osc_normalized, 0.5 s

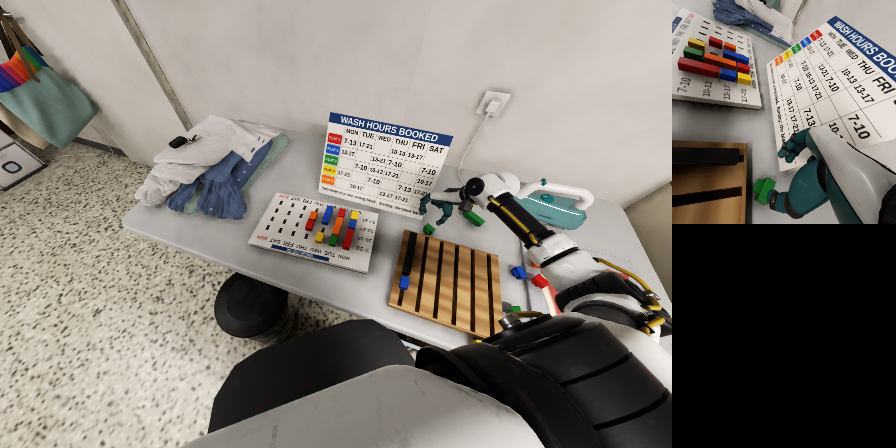R 431 -482 818, -6 7 -100, 93 37 -3, 46, tips 15 16 125, 23 77 126, 6 77 125, -10 40 66, -21 39 59. Base. Head -17 52. Camera 85 -28 1419, 55 -18 -81, -30 -95 1

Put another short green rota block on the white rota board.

[0.002, 0.001, 0.000, 0.000, 0.000, 0.000, 0.04, 0.000, 0.000, 0.000, 0.000, 0.000, 0.000, 0.000, 0.000, 0.000, 0.000, 0.000, 0.000, 0.000, 0.000, 0.000, 0.000, 0.000, -0.014, 0.000, 0.000]
